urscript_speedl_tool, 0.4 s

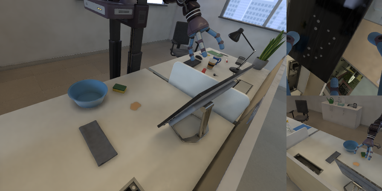R 305 186 573, 49 73 -48, 37 -67 -65, 128, tips 0 -74 147, 62 36 147, -62 36 147. Camera 653, 9 63 77, 99 -14 0

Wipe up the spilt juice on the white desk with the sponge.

speedl(in_tool([-0.080, -0.166, -0.147, 0.09, 0.08, 0.18]), a=5)
rq_move(64)
set_thumb([0.000, 0.012, 0.001])
set_index([-0.011, -0.006, 0.001])
set_middle([0.009, -0.006, 0.001])
